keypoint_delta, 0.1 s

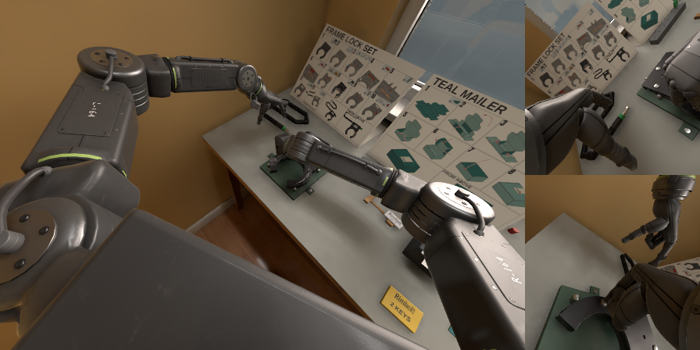R 59 535 429, -4 99 13, -27 -14 95, 0, tips 18 37 68, 14 41 105, 5 37 63, -8 34 56, -19 33 50. L 33 476 548, 0 100 0, -90 0 -44, 81, tips 13 11 103, 20 -89 104, 6 -90 105, -9 -33 55, -18 -33 50. Base. Camera 1367, 0 84 54, 100 0 0

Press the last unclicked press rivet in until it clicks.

R500485501501501495501501495t500500500i500501500m500500500r500500500l500499500 L500500500t499500500i500500500m500500499r500500500l500500500 B500500500
